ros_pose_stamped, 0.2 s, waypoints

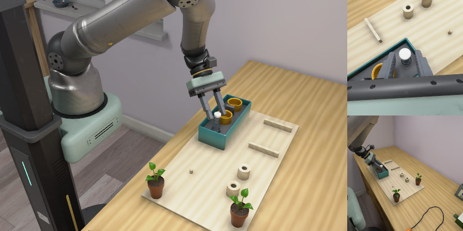R 267 -341 113, -33 -59 -74, -87 49 0, 36. Camera -506 -671 722, 68 43 -60, 53 -85 0
pose: {position: {x: 0.2670, y: -0.3414, z: 0.1133}, orientation: {x: 0.469, y: -0.806, z: 0.182, w: 0.312}}
gripper: {position: 0.0363}

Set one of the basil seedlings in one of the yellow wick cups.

pose: {position: {x: 0.2656, y: -0.3411, z: 0.1293}, orientation: {x: 0.469, y: -0.805, z: 0.183, w: 0.313}}
